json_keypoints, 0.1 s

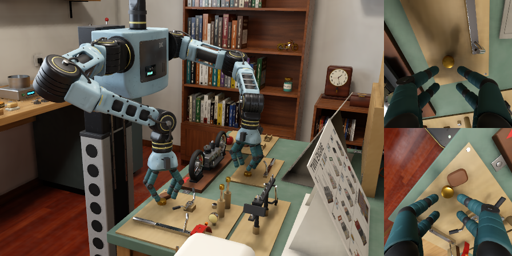R 318 -329 847, 6 -6 -100, 71 71 0, 33, tips 19 -25 131, 19 24 131, -19 25 131, -19 -24 131. L 478 -15 854, -2 -9 -100, 97 -26 0, 32, tips 19 24 131, 19 -24 131, -19 -24 131, -19 24 131. Base. Camera 803 -1242 1370, -38 88 -29, 91 40 2
{"right": {"points": [310.4, -322.0, 966.4, 299.5, -348.1, 846.8, 336.6, -310.9, 846.9], "thumb": [18.6, -24.6, 131.3], "index": [18.6, 24.2, 130.9], "middle": [-18.6, 24.8, 131.1], "ring": [-18.6, -24.4, 131.3]}, "left": {"points": [480.7, -4.8, 973.7, 503.3, -22.0, 854.2, 452.9, -8.5, 854.1], "thumb": [18.6, 24.4, 131.3], "index": [18.6, -24.0, 130.7], "middle": [-18.6, -24.0, 130.8], "ring": [-18.6, 23.9, 131.2]}, "base": [0.0, 0.0, 0.000]}

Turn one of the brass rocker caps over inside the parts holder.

{"right": {"points": [310.4, -322.9, 946.9, 299.7, -348.9, 827.3, 336.8, -311.7, 827.4], "middle": [-18.6, 25.0, 131.0], "ring": [-18.6, -24.5, 131.2]}, "left": {"points": [480.9, -4.9, 973.5, 503.6, -22.1, 854.1, 453.1, -8.5, 854.0], "thumb": [18.6, 24.3, 131.4], "index": [18.6, -24.4, 130.6], "middle": [-18.6, -24.4, 130.9], "ring": [-18.6, 24.2, 131.3]}, "base": [0.1, -0.1, 0.000]}
